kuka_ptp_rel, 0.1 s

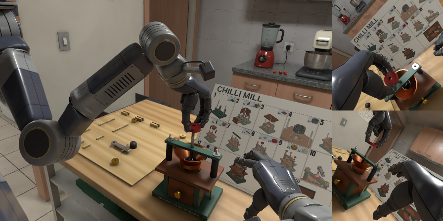R joints 37 51 -50 46 115 -81 -85, 580 -141 1034, 5 66 -75, 26 72 64, 96, tips 15 -12 123, 21 106 124, 4 106 125, -13 107 122, -28 104 102. L joints -57 51 34 89 -55 -97 27, 528 20 1116, 0 0 -100, -91 -42 0, 30, tips 15 -22 125, 24 -67 126, 6 -67 125, -10 -43 56, -22 -42 51. Torso joints 702. Base. Camera 270 -473 1392, 31 86 -40, 94 -33 3

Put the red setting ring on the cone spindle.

L: PTP_REL {A1 -0.02, A2 -0.23, A3 0.07, A4 -0.12, A5 0.14, A6 0.24, A7 0.23}
L: GRIP(14.7)
